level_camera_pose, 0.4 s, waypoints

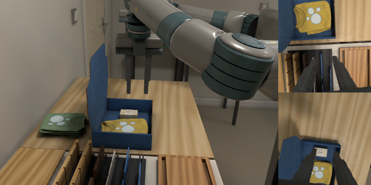R -15 266 1166, 0 100 0, 100 0 -7, 42. L 2 296 764, -1 100 10, 100 0 4, 41. Base. Camera 557, 1 37 93, 100 -3 0
R496566542500600500600500493042 L501574441499600510600500504041 B500500500

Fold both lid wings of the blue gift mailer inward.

R493566532500600500600500500042 B500500471
